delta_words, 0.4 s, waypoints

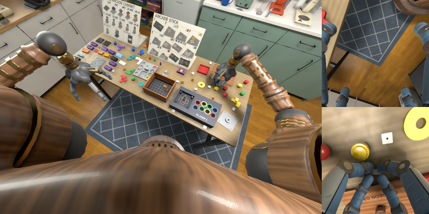R 457 699 530, 0 100 0, 2 0 100, 19, tips 0 -19 179, 19 0 179, 0 19 178, -20 0 179. L -401 554 377, 0 100 0, 69 0 -72, 195, tips 0 110 179, 110 0 179, 0 -110 179, -110 0 179. Base. Camera 1523, 1 91 41, 100 -1 0

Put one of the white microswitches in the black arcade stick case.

R left 31 away 14 cw 26 open 1t500501499i501500500m501501500r501500500 L right 0 B500500500
